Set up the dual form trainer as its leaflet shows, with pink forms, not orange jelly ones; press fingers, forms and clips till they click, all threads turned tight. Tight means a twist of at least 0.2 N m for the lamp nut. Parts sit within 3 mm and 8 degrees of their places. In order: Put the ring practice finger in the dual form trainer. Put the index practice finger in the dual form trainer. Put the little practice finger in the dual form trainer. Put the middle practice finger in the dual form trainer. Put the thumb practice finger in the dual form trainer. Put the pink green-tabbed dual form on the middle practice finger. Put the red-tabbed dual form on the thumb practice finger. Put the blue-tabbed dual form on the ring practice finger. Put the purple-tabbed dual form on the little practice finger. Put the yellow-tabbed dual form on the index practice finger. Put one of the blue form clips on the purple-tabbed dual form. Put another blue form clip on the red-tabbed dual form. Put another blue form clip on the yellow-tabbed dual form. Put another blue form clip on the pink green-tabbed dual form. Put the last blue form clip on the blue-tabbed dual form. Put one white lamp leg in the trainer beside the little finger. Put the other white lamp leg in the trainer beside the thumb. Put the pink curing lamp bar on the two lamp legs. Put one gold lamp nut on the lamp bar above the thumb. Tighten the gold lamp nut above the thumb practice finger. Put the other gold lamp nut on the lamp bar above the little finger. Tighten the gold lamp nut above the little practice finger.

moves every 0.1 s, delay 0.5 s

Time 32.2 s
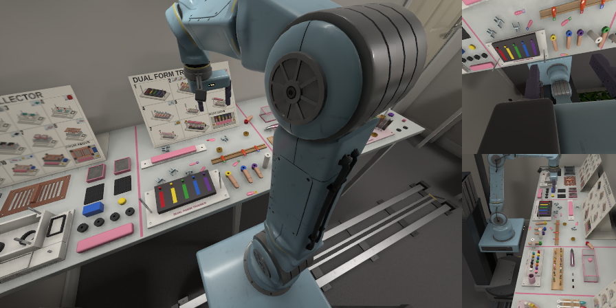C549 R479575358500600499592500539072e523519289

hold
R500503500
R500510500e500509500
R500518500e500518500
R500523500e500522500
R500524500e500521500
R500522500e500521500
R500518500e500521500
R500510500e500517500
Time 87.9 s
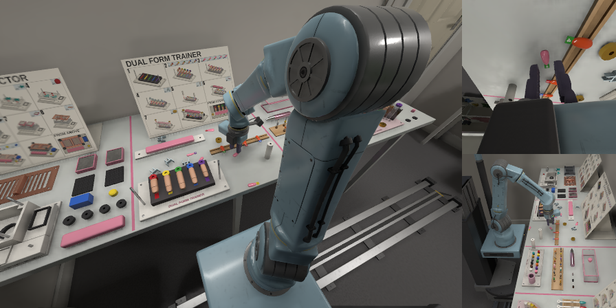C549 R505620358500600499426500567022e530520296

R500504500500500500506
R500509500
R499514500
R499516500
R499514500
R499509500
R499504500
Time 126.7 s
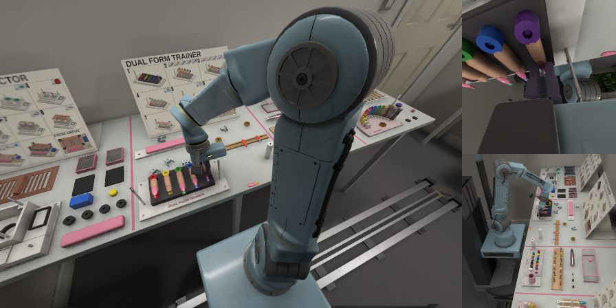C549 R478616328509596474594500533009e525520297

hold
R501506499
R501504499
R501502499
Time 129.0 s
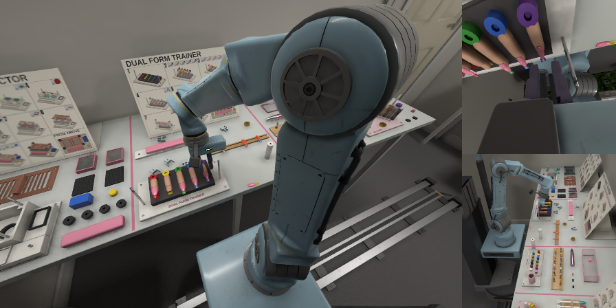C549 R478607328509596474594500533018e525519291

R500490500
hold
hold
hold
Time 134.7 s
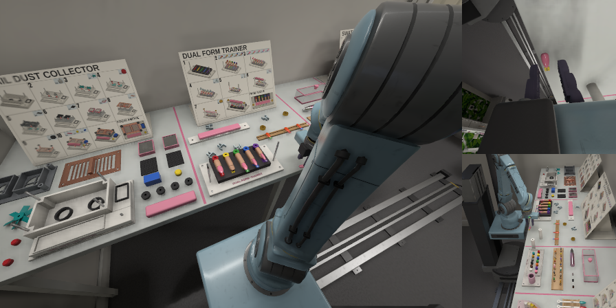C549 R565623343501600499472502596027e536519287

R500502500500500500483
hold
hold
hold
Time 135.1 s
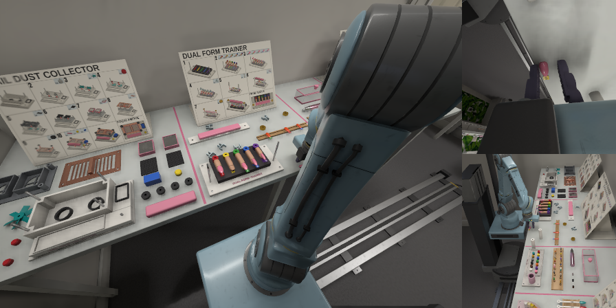C549 R565627344500600499472501596027e537519292

hold
hold
R500502500500500500497
R500502500500500500497
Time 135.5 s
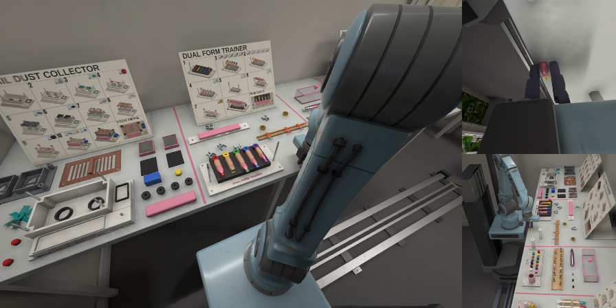C549 R565627344500600499472501596013e537519292

R500502500499500500497
R500502500499500500497
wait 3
R500496499
R499489499500501500500
R496475499500503500500
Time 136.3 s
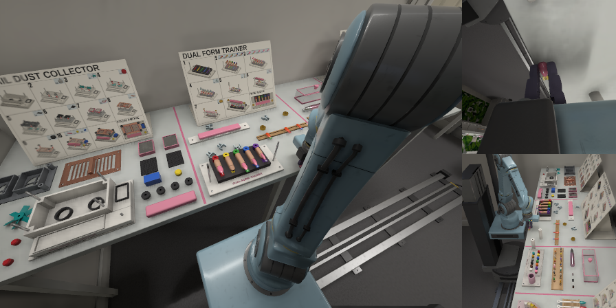C549 R565627344500600499472501596012e537519292

R490464499500506500500
R478456498500514500500
R466455496500522500500
R454460494500529500500
R448468493499533500500e486502467
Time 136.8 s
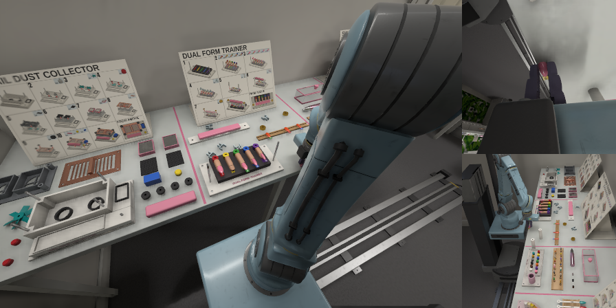C549 R565624344500600499474501596012e537519290

R446476493499535500500e487502475
R446484493500535500500
R447492493500533501500
R449498494500533501500
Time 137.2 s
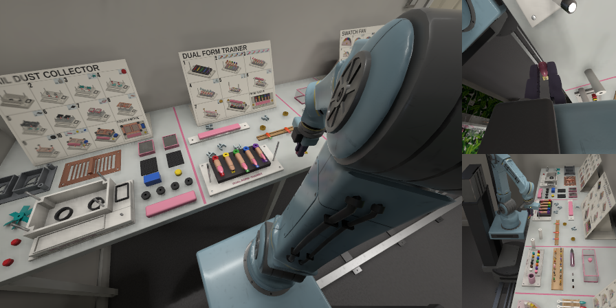C549 R553605342500600500499500600012e532518274

R451505494500532500500
R453514494500530500500
R455521494500529501500
R466528496500523501500
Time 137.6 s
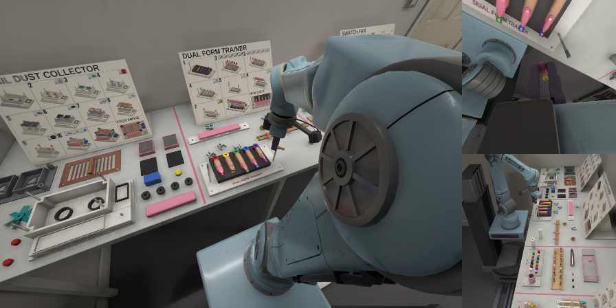C549 R530596339500600499548500588012e527519262

R477534497500515501500
R488529499500508501500
R496519500500504500500
R499509500
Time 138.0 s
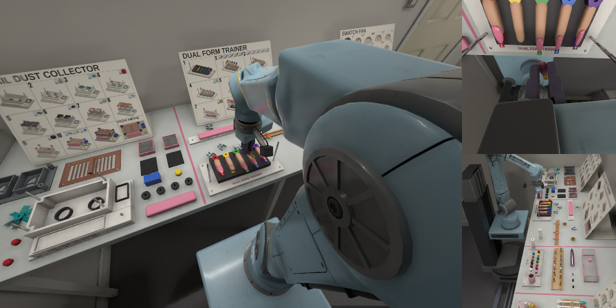C549 R508599336500600499583500556012e524519261

R500503500
hold
hold
hold
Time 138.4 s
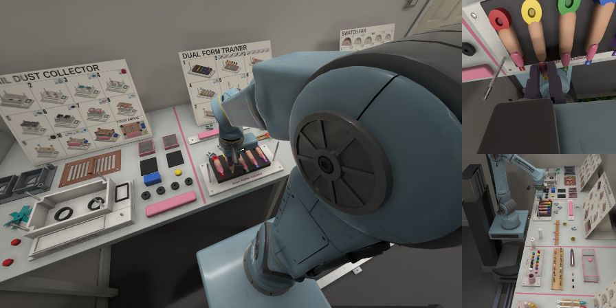C549 R500611335500600499592501539012e524518269

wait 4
R500500501
hold
hold
R501500500
hold
R500501500
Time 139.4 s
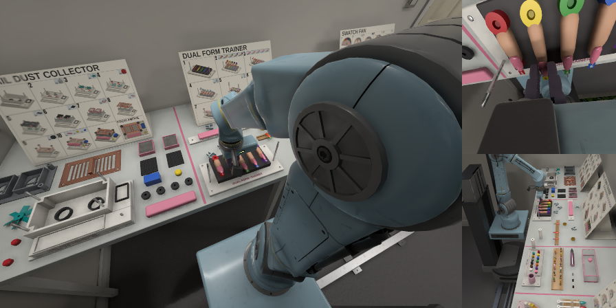C549 R499613335500600499592500538012e524518270

R499503500
R500505500500500501500
R500506499
R500505499
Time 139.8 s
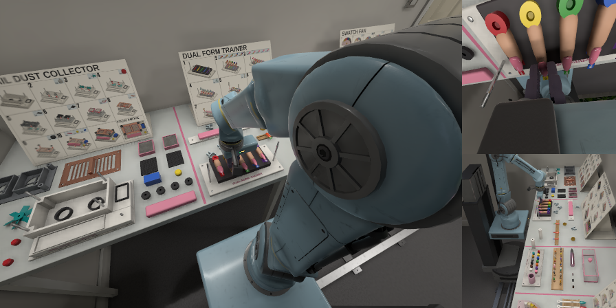C549 R500613335500600499592500538012e524518271

R500504500
R500504500
R500504500
R500506500
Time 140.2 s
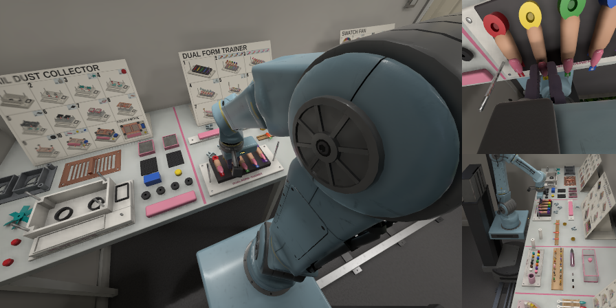C549 R500615335499600499593501538012e525518271

R501506500500500501500
hold
R501505500500500500490
hold
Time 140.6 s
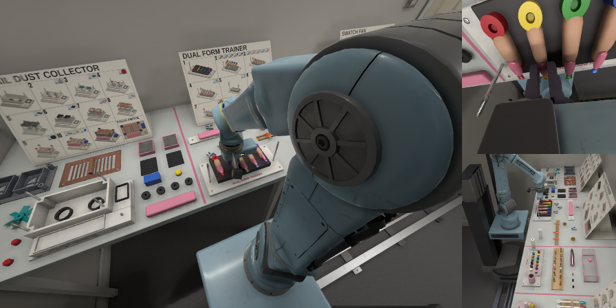C549 R499616335499600499593501538012e525518273

hold
hold
R501506500
R500508500
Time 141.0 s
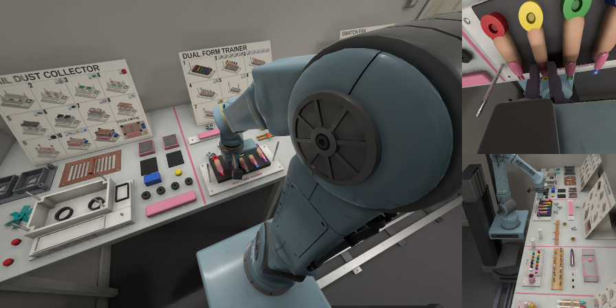C549 R499616335498600500592502538012e525518273

R500509500
hold
hold
R501507500499500500507
R501504500
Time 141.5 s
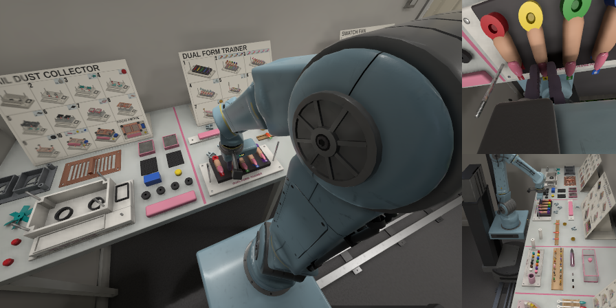C549 R499616335498600500592502538011e525518273

R501502500
R501500500
R501499500
R501498500
hold
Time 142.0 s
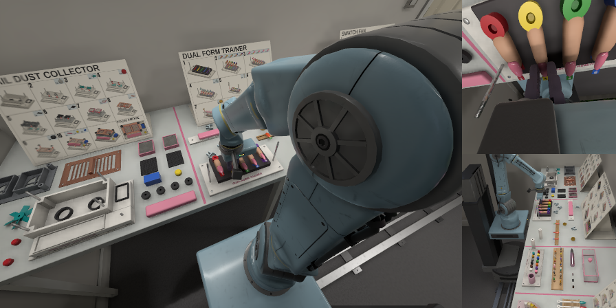C549 R499616335499600500592501538012e525518273

hold
R501498500501500500510
R501498500501500500509
hold
R501499501
R501497501
R501491502
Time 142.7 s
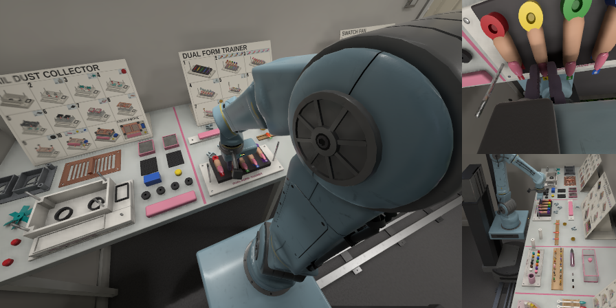C549 R499616335498600499592502538012e525518273

R505486508501499500506
R513484519503498501500
R521485533505496502500
R528488545507494503500
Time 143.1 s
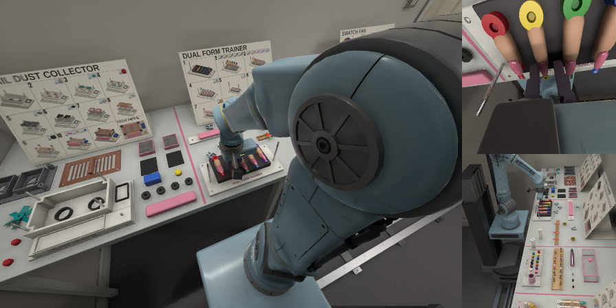C549 R499616335498600500592502538021e525518272

R533491552508493504500
R534494554508492504500
R535497556508492504500
R535500557509492504500
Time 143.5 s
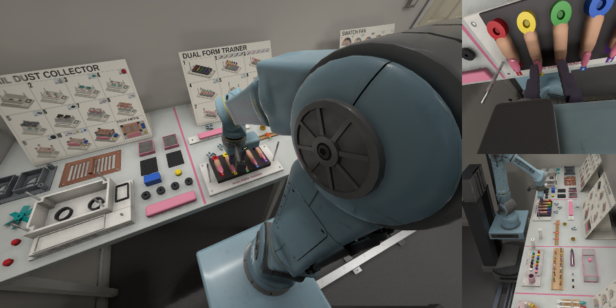C549 R502610339498600502592501540027e525518270

R534502556509493505500
R533505556508493505500e527510543
R532508556508493505500
R531511555508493506500
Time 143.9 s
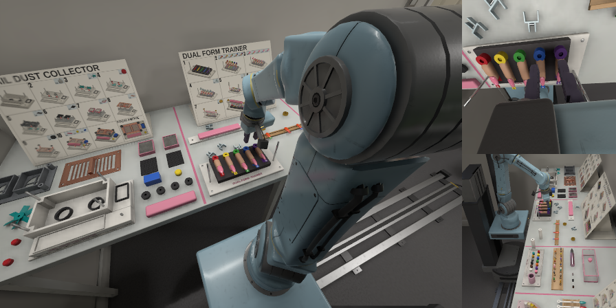C549 R515606361491599512587502549027e529518282

R526515550507493505500
R520520543505495504500
R511520530504497503500
R504516516502498502500
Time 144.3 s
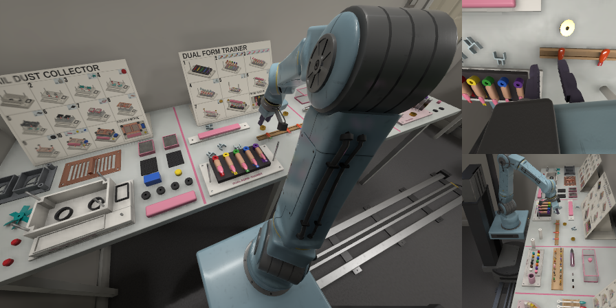C549 R530607385482596522581501559027e538521300

R499510506
hold
R499501501
hold
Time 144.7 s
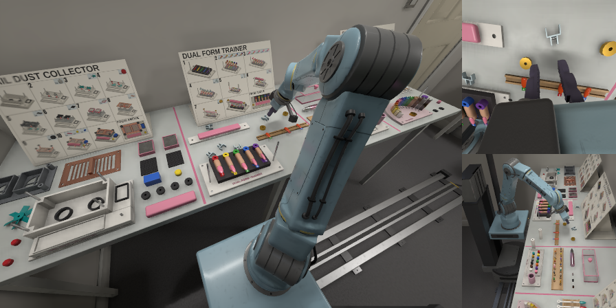C549 R542614407473592529575501567027e551530318

hold
hold
hold
hold
